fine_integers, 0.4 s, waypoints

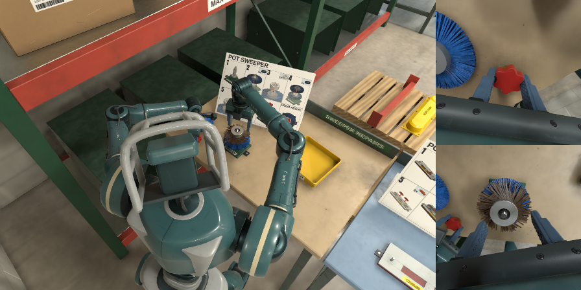R 542 36 152, -1 1 -100, 0 -100 -1, 74. L 505 230 19, 0 1 -100, -95 -32 0, 42. Base. Camera -258 -232 1064, 57 26 -78, 40 -92 -2
54247,3619,15193,-31339,10,88,7400,50534,22964,1910,-25515,18224,68,4189,0,0,0

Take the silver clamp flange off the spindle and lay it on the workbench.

54616,4339,11864,-31343,5,97,7400,50536,22963,1910,-25515,18222,89,5789,-2,0,-1
